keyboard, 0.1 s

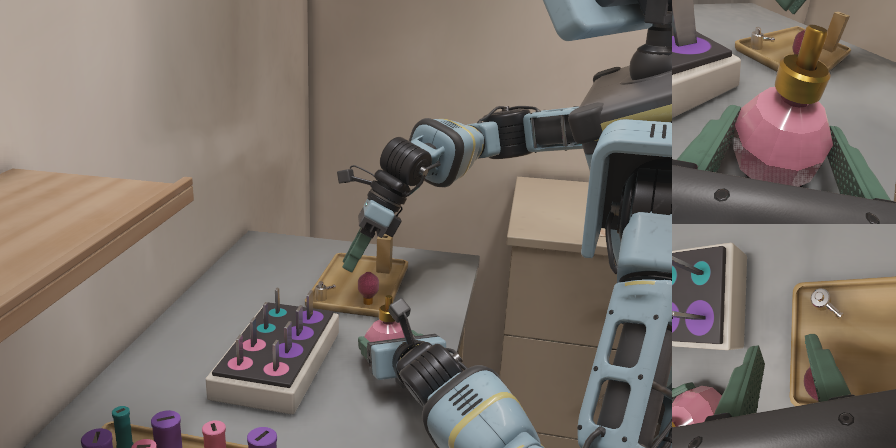R 27 560 1237, -47 86 -17, 2 20 98, 38. L 87 625 1064, -23 27 93, 97 0 24, 75. Base. Camera 660, 0 37 93, 100 0 0

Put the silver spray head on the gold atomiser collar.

R> a6 f5 w12 i3 q5 j3 L> x10
